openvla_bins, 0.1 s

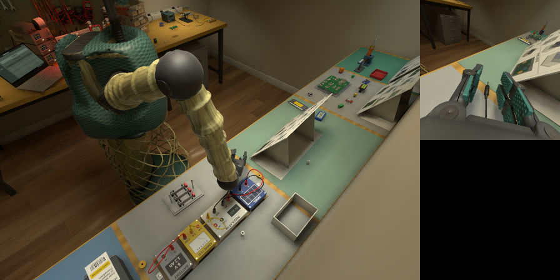R 143 79 1059, 31 -34 89, 94 22 -25, 40. Base. Camera 893, -3 -68 -73

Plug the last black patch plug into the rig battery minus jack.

130 132 135 127 132 131 74 128 128 128
